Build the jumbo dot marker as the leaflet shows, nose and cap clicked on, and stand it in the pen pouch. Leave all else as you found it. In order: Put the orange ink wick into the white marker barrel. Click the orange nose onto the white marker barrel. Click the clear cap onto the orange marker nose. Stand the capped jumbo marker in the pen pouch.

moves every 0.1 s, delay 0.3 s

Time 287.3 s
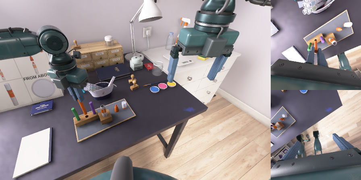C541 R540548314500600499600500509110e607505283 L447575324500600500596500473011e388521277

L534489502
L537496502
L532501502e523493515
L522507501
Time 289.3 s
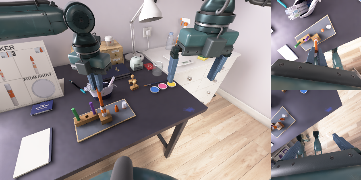C541 R540549314500600500600500509110e607505283 L467566325499600501596501473011e402513286

hold
hold
L500512500
L500524500
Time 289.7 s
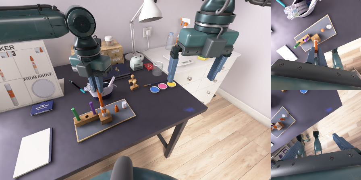C541 R540549314500600500600500509110e607505283 L467568325500600501596501473011e402514286

L499531500
L500531500
L500526499e500509503
L500520500499500499500e500507502
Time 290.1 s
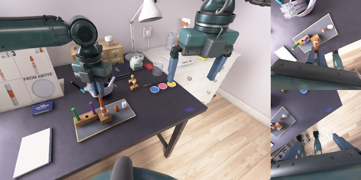C541 R540549314500600500600500509110e607505283 L467573325499600501596501473011e402517287

L501515500e499506501
L500513500500500500521
L500508500
hold
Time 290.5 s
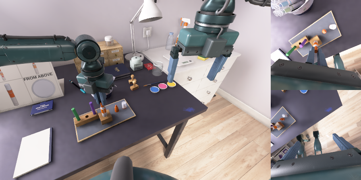C541 R540549314500600500600500509110e607505283 L467585325500600500596500473011e401521288

hold
hold
hold
L502490502
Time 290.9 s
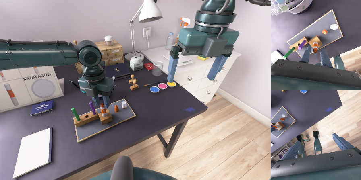C541 R540548314500600500600500509110e607505283 L467587325500600500596500473032e402523289

L505481505
L511483512
L517492519
L521503523
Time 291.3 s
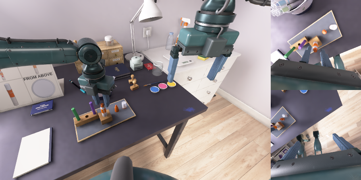C541 R540548314500600499600500509110e607505283 L467586325500600500596500473032e402522289

L521512523
L515524516
L507532508e510513507
L502530502
